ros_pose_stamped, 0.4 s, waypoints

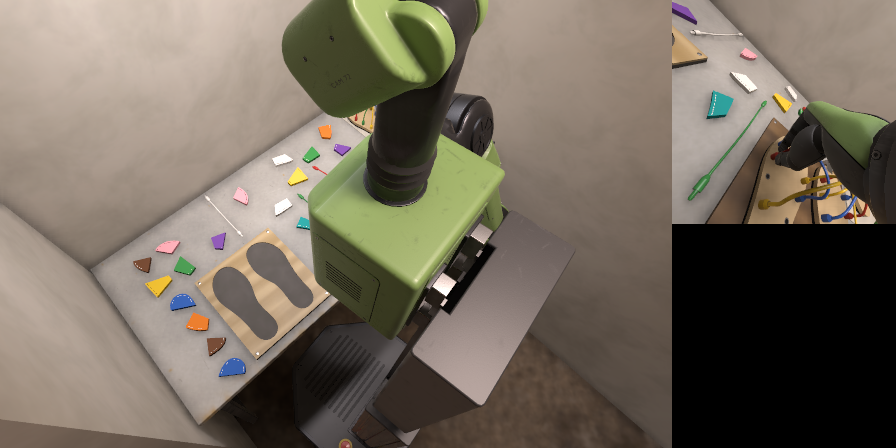R 345 -302 53, 5 -14 -99, 100 -7 6, 0, tips 14 38 125, 16 56 126, 7 43 71, -10 41 63. Base. Camera -65 247 1105, 31 -39 -87, -77 -63 1
pose: {position: {x: 0.3453, y: -0.3015, z: 0.0530}, orientation: {x: 0.730, y: 0.679, z: -0.029, w: 0.069}}
gripper: {position: 0.0000}
thumb: {thumb_x: 0.0139, thumb_y: 0.0383, thumb_z: 0.1250}
index: {index_x: 0.0159, index_y: 0.0563, index_z: 0.1260}
middle: {middle_x: 0.0066, middle_y: 0.0433, middle_z: 0.0712}
ring: {ring_x: -0.0098, ring_y: 0.0407, ring_z: 0.0631}
base: {forward: 0.0000, left: 0.0000, turn_left: 0.000}

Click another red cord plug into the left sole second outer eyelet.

pose: {position: {x: 0.3458, y: -0.3009, z: 0.0530}, orientation: {x: 0.729, y: 0.680, z: -0.028, w: 0.070}}
gripper: {position: 0.0077}
thumb: {thumb_x: 0.0148, thumb_y: 0.0304, thumb_z: 0.1237}
index: {index_x: 0.0152, index_y: 0.0636, index_z: 0.1252}
middle: {middle_x: 0.0055, middle_y: 0.0435, middle_z: 0.0759}
ring: {ring_x: -0.0099, ring_y: 0.0400, ring_z: 0.0670}
